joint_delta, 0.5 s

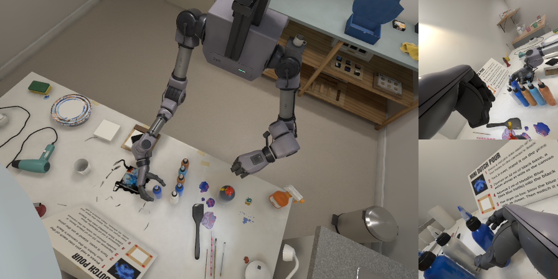R joints 22 -2 69 62 -43 6, 642 -69 834, 16 91 -38, 98 -17 1, 71, tips 15 4 124, 24 90 125, 5 90 125, -15 89 122, -37 89 109. L joints 16 26 137 56 -86 -7, 480 201 1084, 27 -26 -93, -65 66 -37, 0, tips 21 -44 80, 20 -47 125, 5 -44 74, -11 -40 66, -27 -38 60. Torso joints 462. Base. Camera 849 126 1914, -47 -7 -88, -40 90 14

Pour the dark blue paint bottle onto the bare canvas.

R500500500500500501485t500508500i500492500m500492500r500494500l502491500 Lt500500500i500500500m500500500r500500500l500500500 B500500500
